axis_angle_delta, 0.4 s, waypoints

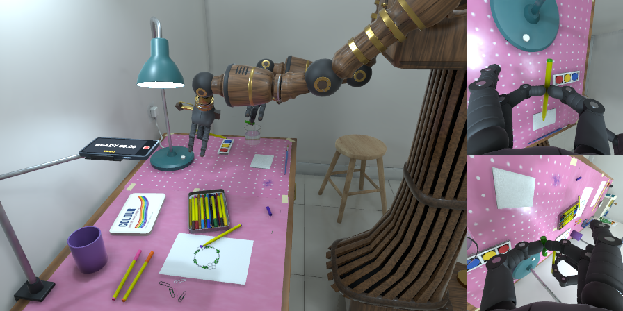R 549 -35 141, 14 72 -68, -23 69 69, 2, tips 0 -12 129, 23 78 145, 0 7 131, -23 80 145. L 707 51 133, 20 -41 -89, -11 -91 40, 2, tips 0 13 130, 23 -78 145, 0 -7 130, -23 -88 141. Camera 386 1080 625, 18 -86 -48, -98 -19 -4

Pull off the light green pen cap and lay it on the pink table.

right position: -6.1 -5.6 -2.1; rotation: -0.96 0.15 0.23 14.9; gripper: 0.0; thumb: 0.0 0.7 -0.4; index: 0.0 0.0 0.0; middle: 0.0 -1.2 -0.8; ring: 0.0 0.0 0.0
left position: -2.2 9.1 -1.8; rotation: 0.92 0.02 -0.40 9.3; gripper: 0.0; thumb: 0.0 -0.8 -0.5; index: 0.0 0.0 0.0; middle: 0.0 1.1 -0.7; ring: 0.0 -0.1 0.0
